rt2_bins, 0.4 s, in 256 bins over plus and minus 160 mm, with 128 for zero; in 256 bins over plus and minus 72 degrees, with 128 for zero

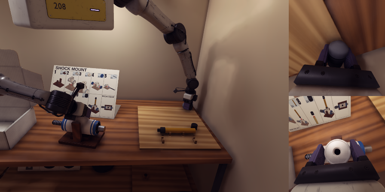R 3 10 147, -40 65 -64, 85 53 0, 70. L 229 669 32, -1 0 -100, -11 99 0, 42. Base. Camera 658 -336 539, -58 71 -39, 76 65 6

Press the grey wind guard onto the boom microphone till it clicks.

0 128 128 128 128 128 128 1 122 116 164 126 131 129 167 128 128 128
